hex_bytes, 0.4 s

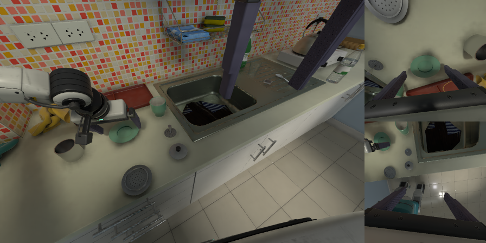R 140 117 202, 0 100 0, 98 0 20, 128. L -236 372 329, -9 91 41, -98 0 -21, 128. Base. Head -12 46. Camera 432, 0 72 70, 100 0 0

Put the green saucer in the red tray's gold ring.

8008008008008008000007FE817932800800800000800800800800800
